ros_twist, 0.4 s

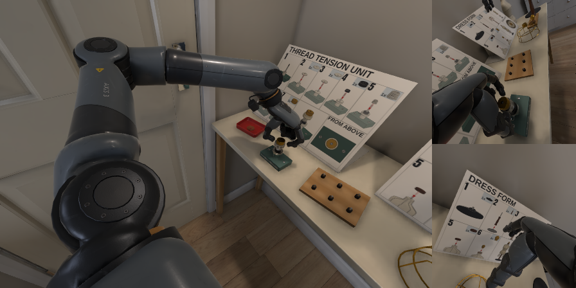R 592 -162 228, 0 0 -100, 88 -48 0, 96, tips 17 -13 122, 29 106 123, 6 107 125, -18 107 121. L 551 259 75, -3 0 -100, -54 84 2, 21, tips 17 -20 108, 26 -72 109, 6 -44 74, -13 -41 66. Camera 105 63 471, 49 55 -67, 75 -66 0

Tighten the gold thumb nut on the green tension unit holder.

right_twist: {linear: {x: 0.000, y: -0.001, z: 0.000}, angular: {x: 0.00, y: 0.00, z: 0.00}}
right_gripper: {position: 0.096}
right_thumb: {thumb_x: 0.000, thumb_y: 0.000, thumb_z: 0.000}
right_index: {index_x: 0.000, index_y: 0.000, index_z: 0.000}
right_middle: {middle_x: 0.000, middle_y: 0.000, middle_z: 0.000}
right_ring: {ring_x: 0.000, ring_y: 0.000, ring_z: 0.000}
left_twist: {linear: {x: -0.003, y: -0.001, z: 0.002}, angular: {x: 0.02, y: -0.01, z: 1.51}}
left_gripper: {position: 0.021}
left_thumb: {thumb_x: 0.000, thumb_y: 0.000, thumb_z: 0.000}
left_index: {index_x: 0.000, index_y: 0.000, index_z: 0.000}
left_middle: {middle_x: 0.000, middle_y: 0.000, middle_z: 0.000}
left_ring: {ring_x: 0.000, ring_y: 0.000, ring_z: 0.000}
